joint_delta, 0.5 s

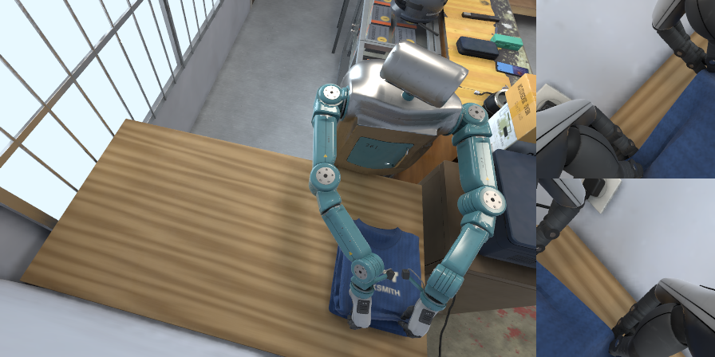R joints 92 4 -85 40 56 -55 42, 741 -72 67, 3 0 -100, 100 5 3, 0, tips 14 37 125, 21 51 126, 3 52 126. L joints 93 8 -86 42 64 -53 32, 735 86 66, 0 0 -100, -99 16 0, 1, tips 15 -34 124, 22 -50 126, 5 -51 126. Torso joints 229. Base. Camera 838 -374 1045, -49 -4 -87, -15 99 4

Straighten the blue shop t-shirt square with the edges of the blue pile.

R498506494513482513519513t501490499i500516500m501518500 L499496499492491513502513t501508500i499484501m499482500 B500500500
